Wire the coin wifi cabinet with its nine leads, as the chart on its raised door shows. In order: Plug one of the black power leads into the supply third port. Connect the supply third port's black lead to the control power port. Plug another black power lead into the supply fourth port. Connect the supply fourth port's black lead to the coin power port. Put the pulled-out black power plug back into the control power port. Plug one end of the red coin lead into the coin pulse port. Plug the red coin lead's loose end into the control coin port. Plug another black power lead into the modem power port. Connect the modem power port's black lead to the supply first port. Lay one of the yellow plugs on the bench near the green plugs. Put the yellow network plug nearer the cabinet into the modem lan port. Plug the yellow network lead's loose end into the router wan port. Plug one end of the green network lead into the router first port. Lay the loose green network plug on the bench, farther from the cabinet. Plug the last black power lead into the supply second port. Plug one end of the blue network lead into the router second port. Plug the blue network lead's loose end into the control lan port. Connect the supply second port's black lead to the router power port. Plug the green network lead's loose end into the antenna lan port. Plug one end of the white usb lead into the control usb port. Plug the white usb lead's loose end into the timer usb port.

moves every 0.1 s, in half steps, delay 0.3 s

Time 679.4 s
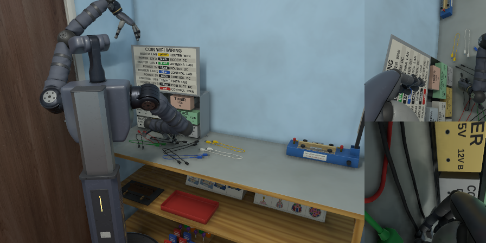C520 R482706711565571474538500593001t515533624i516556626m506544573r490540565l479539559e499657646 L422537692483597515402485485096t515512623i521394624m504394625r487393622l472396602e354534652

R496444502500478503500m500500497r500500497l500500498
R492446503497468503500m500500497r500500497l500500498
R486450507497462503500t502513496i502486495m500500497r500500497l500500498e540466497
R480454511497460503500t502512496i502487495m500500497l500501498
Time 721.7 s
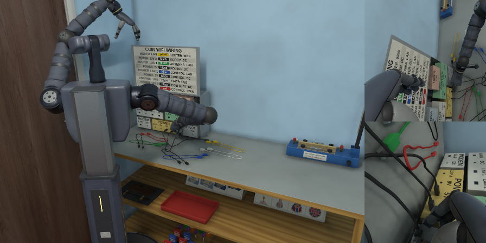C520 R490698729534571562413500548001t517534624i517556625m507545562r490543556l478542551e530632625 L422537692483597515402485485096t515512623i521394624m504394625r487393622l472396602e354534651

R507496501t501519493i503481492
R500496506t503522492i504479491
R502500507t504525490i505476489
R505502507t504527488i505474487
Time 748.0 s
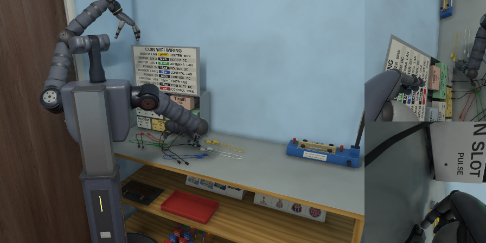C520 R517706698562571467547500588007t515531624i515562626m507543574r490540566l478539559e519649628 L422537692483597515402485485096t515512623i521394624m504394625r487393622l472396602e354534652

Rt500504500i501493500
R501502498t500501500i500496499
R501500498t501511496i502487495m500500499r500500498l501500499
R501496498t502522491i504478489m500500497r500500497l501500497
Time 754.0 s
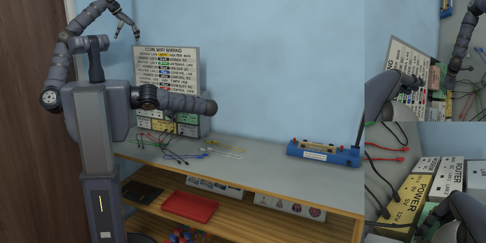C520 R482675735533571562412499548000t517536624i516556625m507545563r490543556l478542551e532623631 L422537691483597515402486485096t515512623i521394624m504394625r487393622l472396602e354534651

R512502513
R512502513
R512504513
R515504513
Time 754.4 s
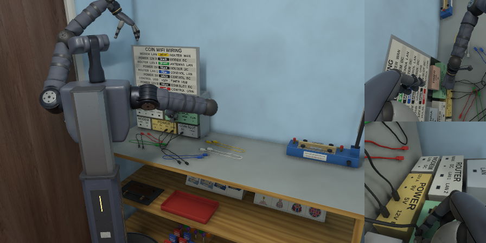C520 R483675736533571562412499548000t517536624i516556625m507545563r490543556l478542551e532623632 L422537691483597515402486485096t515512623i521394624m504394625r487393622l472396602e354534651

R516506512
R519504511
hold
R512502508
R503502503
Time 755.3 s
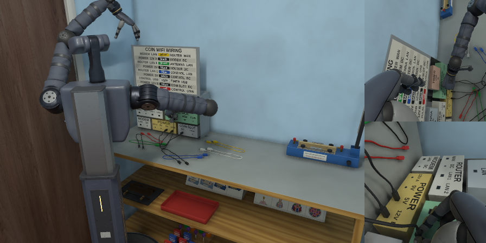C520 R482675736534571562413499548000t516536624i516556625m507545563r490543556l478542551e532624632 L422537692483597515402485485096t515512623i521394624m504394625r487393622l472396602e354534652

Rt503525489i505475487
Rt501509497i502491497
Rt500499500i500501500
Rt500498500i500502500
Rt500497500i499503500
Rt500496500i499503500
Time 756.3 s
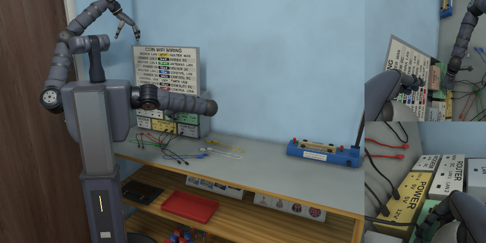C520 R483675736534571562413500549007t516531624i516561626m507545563r490543556l478542551e532624632 L423537692483597515402485485096t515512623i521394624m504394625r487393622l472396602e354534651

R498500499m500500506
R497494495m500499504r500500502l500500502
R492486485m500500503l500500502
R482468469498494499500r500500502
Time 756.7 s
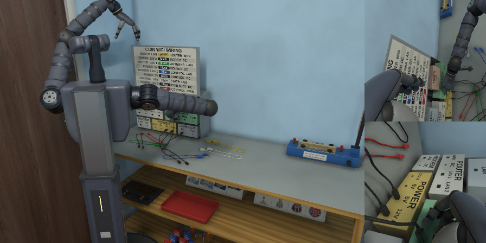C520 R483675736534571562413500549018t515524624i515570625m506544570r490541561l478539555e532624632 L422537692483597515402485485096t515512623i521394624m504394625r487393622l472396602e354534651

R469458460495486496500r500500502l500500502
R452472476492476493500m500500501r500500502
R435498502491470492500l501500502
R427528532492466493500r500499501
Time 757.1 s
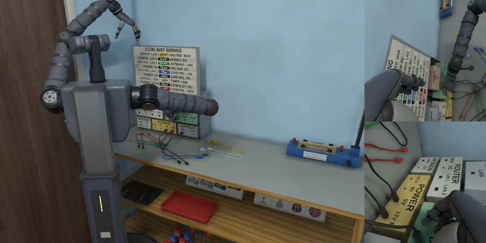C520 R480670732533571562411501546018t515524624i515570625m506544574r490541563l478539557e534620629 L423537692483597515402485485096t515512623i521394624m504394625r487393622l472396602e354534651

R424546551494466498500r500499501
R417550553497466500500
R411544547500466503500
R405536539503466505500
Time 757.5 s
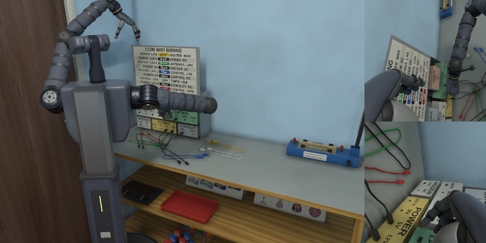C520 R466672734522573565403507525018t515524624i515570625m506544574r490540565l479539559e528624640 L422537692483597515402485485096t515512623i521394624m504394625r487393622l472396602e354534651

R406530535505466507500
R423540528506470508500
R446548525506476508500
R474542515505484507500
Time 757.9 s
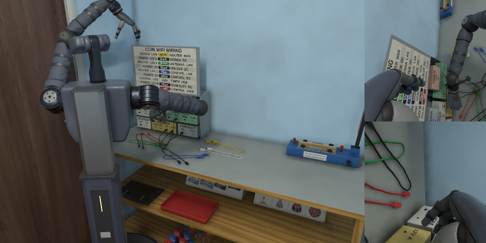C520 R446681744504573568400505500018t515524624i515570625m506544574r490540566l479539560e515631654 L422537692483597515402485485096t515512623i521394624m504394625r487393622l472396602e354534651

R492524506503490505500
R500512500
hold
hold
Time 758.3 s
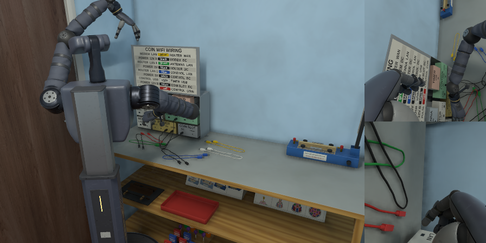C520 R436690749489571570401500485018t515524624i515570625m506544574r490540566l479539560e508638657 L422537692483597515402485485096t515512623i521394624m504394625r487393622l472396602e354534651

hold
R500506500
R500516500e497500503
R500534500501504498500e493506502
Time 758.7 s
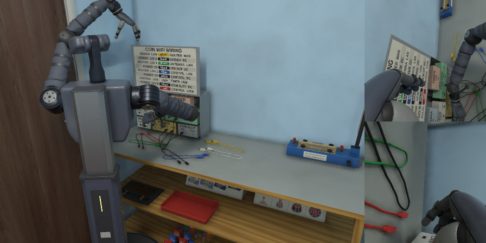C520 R436691749488571570401499484018t515524624i515570625m506544574r490540566l479539560e507639657 L422537692483597515402485485096t515512623i521394624m504394625r487393622l472396602e354534651

R502546501500506497500
R500552500498506499500
R500548503501504498500
R499536502501504498500
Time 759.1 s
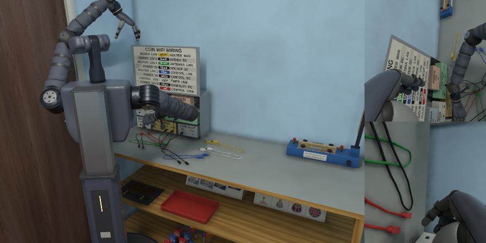C520 R436697749490571570401500486018t515524624i515570625m506544574r490540566l479539560e506641657 L422537692483597515402485485096t515512623i521394624m504394625r487393622l472396602e354534651

R500522503
R499512502500502500500
R499508502
hold
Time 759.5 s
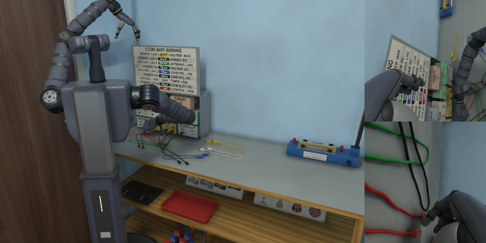C520 R436704749492571570401501489018t515524624i515570625m506544574r490540566l479539560e503645657 L422537692483597515402485485096t515512623i521394624m504394625r487393622l472396602e354534652

hold
hold
Rt500504501i500495500
hold
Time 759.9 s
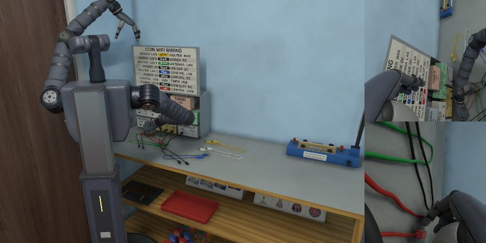C520 R436706749493571570401500489018t515524624i515570625m506544574r490540566l479539560e502645657 L422537692483597515402485485096t515512623i521394624m504394625r487393622l472396602e354534652

Rt500504500i500495500
Rt500506500i500495500
Ri500495500
Rt499504500i500494500
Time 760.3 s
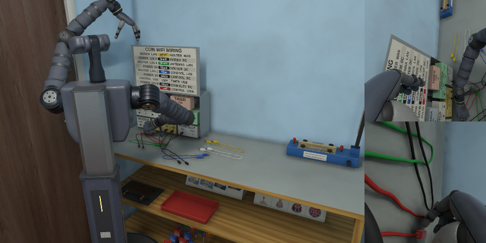C520 R436706749493571570401500489013t516527625i516566626m506544574r490540566l479539560e502645657 L422537692483597515402485485096t515512623i521394624m504394625r487393622l472396602e354534652

R500500500t499505500i500494500
Rt500505500i501494500
Rt500502499i500497499
Rt501511496i502488495m500500498r500500499l500500499
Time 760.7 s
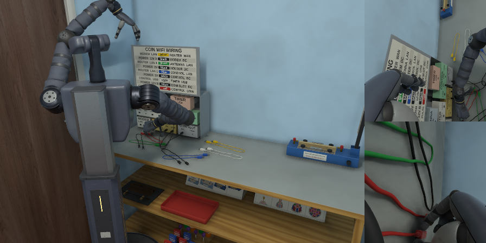C520 R436706749493571570401500489005t515532625i516560626m506544574r490540566l479539560e502645657 L422537692483597515402485485096t515512623i521394624m504394625r487393622l472396602e354534652

Rt503522491i504479490m500500497r500500497l500500497
Rt503528488i505473487m500500497
Rm500500497r500500497l501500497
R501502498m500500497r500500497l501501497
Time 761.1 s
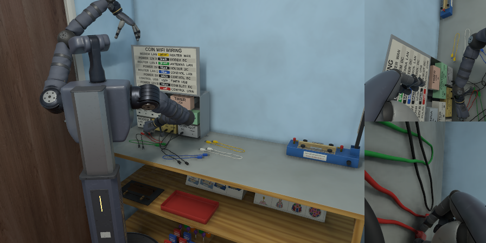C520 R436706749493571570401500489001t515534624i516557625m506544573r490540565l479539559e502645657 L422537692483597515402485485096t515512623i521394624m504394625r487393622l472396602e354534652

Rm500500497r500500497
Rt504525489m500500497r500500497l500500498
Rm500500497r500500497l500500498
hold
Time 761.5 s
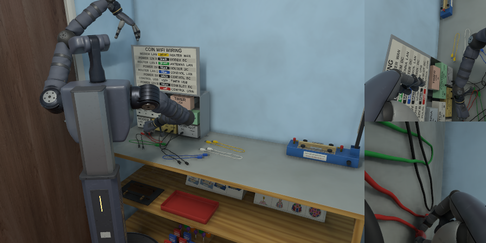C520 R436706749493571571401500489000t515536624i517557625m506544569r490540561l479540555e502645656 L422537692483597515402485485096t515512623i521394624m504394625r487393622l472396602e354534652

R500496500m500500497r499501498l500501498
R500488500
R500466500498502499500
R500440497497502497500m500501498r500501499l500501499
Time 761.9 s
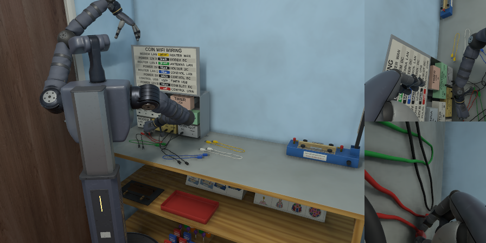C520 R436706749493571570401500489000t515536623i517557625m506544566r491540558l479540553e502645656 L422537692483597515402485485096t515512623i521394624m504394625r487393622l472396602e354534652

R504418493493506496500
R512402484487510494500
R521394473487512491500t505524490r500502499e546426502
R530396462488514490500
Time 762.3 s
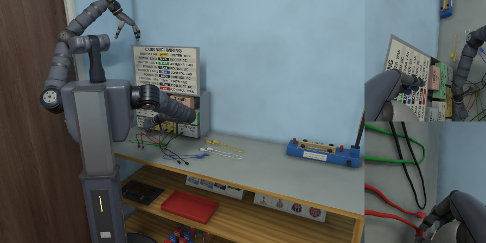C520 R436695749496573569400502492000t515536623i517557625m506545563r490541557l478541551e507638658 L422537692483597515402485485096t515512623i521394624m504394625r487393622l472396602e354534652

R542408455489516488500
R556422448489516488500
R570440444491516486500
R582460442493516486500
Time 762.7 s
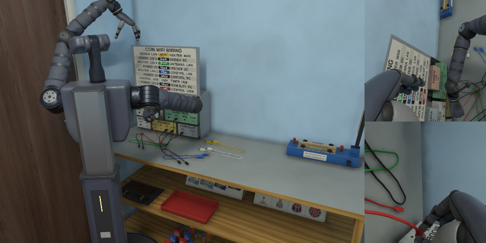C520 R442676742506577563400508500000t516536624i517557625m506545563r490543556l478542551e517624656 L422537692483597515402485485096t515512623i521394624m504394625r487393622l472396602e354534652

R590478443493518486500
R594492444495518485500
R595504445498516485500
R595514445499516486500
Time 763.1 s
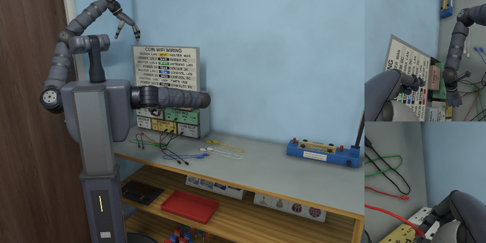C520 R461664729523579557403519513000t517536624i517557625m506545563r490543556l478542551e528616644 L422537692483597515402485485096t515512623i521394624m504394625r487393622l472396602e354534652

R591530447499518486500
R585548452502516486500
R572568460503516484500t501525489
R562586469503516484500
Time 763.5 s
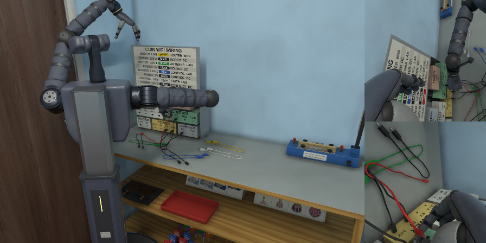C520 R479666718537577553407528523000t518536624i517557625m506545563r490543556l478542551e536610629 L422537692483597515402485485096t515512623i521394624m504394625r487393622l472396602e354534652

R551594484505516485500
R548594502507516485500
R542582518508512488500
R533560532505508491500
